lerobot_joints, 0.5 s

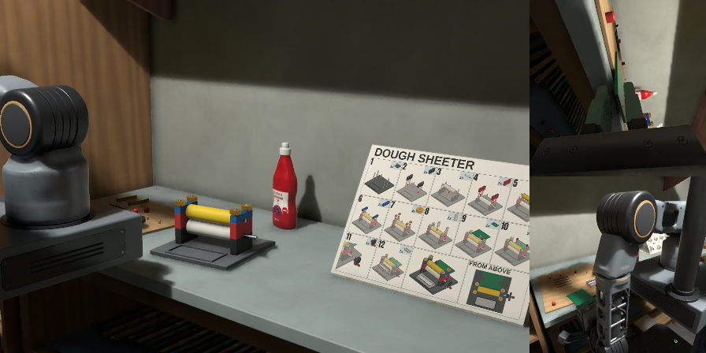R joints -99 77 100 -83 90 -93, 190 371 10, 100 3 -1, 1 0 100, 19. Torso joints 450. Base. Camera -605 -1067 483, 74 64 -22, 66 -75 0
{"j1.pos": -99.1, "j2.pos": 76.7, "j3.pos": 99.6, "j4.pos": -82.6, "j5.pos": 90.1, "j6.pos": -93.5, "grip.pos": 20, "t1.pos": 449.9, "forward.pos": 0.0, "left.pos": 0.0, "turn_left.pos": 0.0}

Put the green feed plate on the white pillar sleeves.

{"j1.pos": -97.0, "j2.pos": 77.0, "j3.pos": 99.6, "j4.pos": -84.7, "j5.pos": 90.3, "j6.pos": -92.8, "grip.pos": 0, "t1.pos": 449.8, "forward.pos": -0.1, "left.pos": 0.0, "turn_left.pos": 0.0}
